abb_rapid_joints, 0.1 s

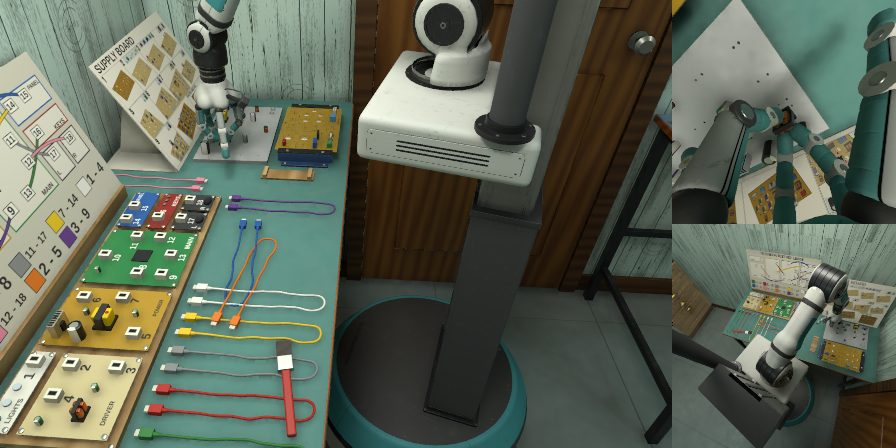R joints 7 48 99 0 33 -24, 601 -65 843, 0 0 -100, 96 28 0, 13, tips 0 -15 146, 103 -33 137, 7 12 145, -7 12 145, -103 -34 138. Torso joints 742. Base. Camera -31 914 1461, 24 -74 -62, -95 -32 1
MoveAbsJ [7.0,48.3,98.7,0.3,32.7,-23.8], vmax, fine, tool0;
g_MoveTo 12.5;
Set_thumb [0.0,-14.7,145.8];
Set_index [102.9,-33.4,137.4];
Set_middle [6.6,12.4,145.2];
Set_ring [-7.2,12.0,145.2];
Set_little [-102.8,-33.6,137.9];
Set_torso [741.6];
Set_base [0.0,0.0,0.0];

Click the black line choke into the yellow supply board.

MoveAbsJ [8.4,43.7,104.3,0.3,32.0,-25.2], vmax, fine, tool0;
g_MoveTo 0.0;
Set_thumb [0.0,7.2,131.5];
Set_index [96.8,-31.4,141.4];
Set_middle [-0.8,-3.6,134.8];
Set_ring [1.8,-3.6,134.5];
Set_little [-100.3,-32.7,139.5];
